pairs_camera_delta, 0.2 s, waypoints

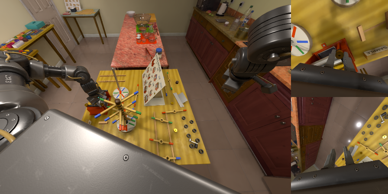R 392 -46 453, 42 28 86, -60 80 3, 26. L -341 55 756, 0 59 81, -61 64 -47, 25. Base. Head 22 54. Camera 759, 0 -59 -81

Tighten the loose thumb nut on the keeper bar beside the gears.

R: position x=+0 y=+0 z=+0 | L: position x=-1 y=+1 z=+1 rotation rx=+0.0 ry=-3.3 rz=-4.6 grip=-8 | base forward=+0 left=+0 turn_left=+0.0 | head pan=-0.1 tilt=+0.0
